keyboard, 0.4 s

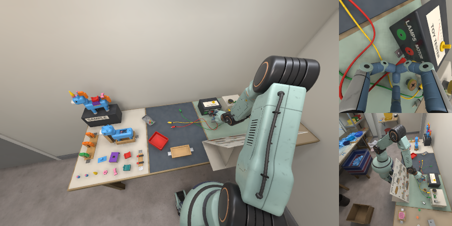R 351 709 522, -4 80 60, 78 -35 52, 2, tips 0 -7 133, 6 5 131, -10 8 132. Base. Camera 748, 0 78 62, 100 0 0

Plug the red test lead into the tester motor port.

> a1 f5 w5 x2 thumb 0 -1 1 index 1 1 1 middle -1 1 1
